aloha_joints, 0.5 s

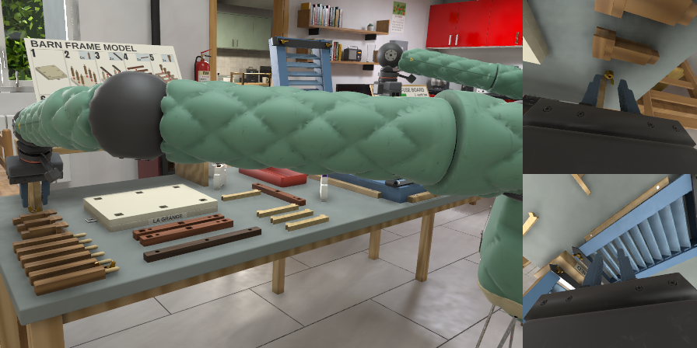R joints 116 78 -103 105 -82 101 152, 666 -575 211, 0 0 -100, -83 56 0, 27. L joints 96 42 -107 58 100 -57 1, 1076 470 42, 41 -10 -91, 24 97 0, 32. Torso joints 537. Base. Camera 12 930 364, 61 -76 -23, -78 -63 3
[1.682, 0.741, -1.862, 1.020, 1.748, -0.986, 0.011, 0.29, 2.033, 1.368, -1.794, 1.839, -1.424, 1.760, 2.646, 0.24, 0.537, 0.000, 0.000, 0.000]

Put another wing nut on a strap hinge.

[1.650, 0.719, -1.850, 0.980, 1.748, -0.971, -0.005, 0.29, 2.033, 1.367, -1.794, 1.838, -1.423, 1.760, 2.646, 0.24, 0.537, 0.000, 0.000, 0.000]
